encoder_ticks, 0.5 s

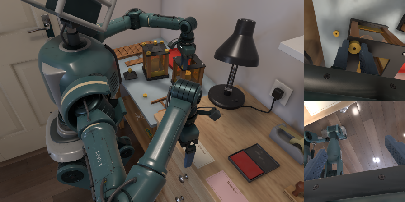R joints 113 91 -87 135 -72 109 -134, 269 -349 1033, 0 -1 -100, 0 -100 1, 110. L joints 88 34 -81 89 88 -98 -127, 505 153 963, 0 0 -100, 3 100 0, 21. Torso joints 361. Base. Camera 64 -730 1597, 22 71 -67, 95 -30 0
3329,3088,1056,3583,1230,3283,527,110,3049,2431,1129,3060,3052,931,604,21,361,0,0,2048

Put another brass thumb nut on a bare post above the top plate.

3329,3088,1056,3583,1230,3283,527,110,3051,2432,1130,3061,3054,929,599,32,361,0,0,2048
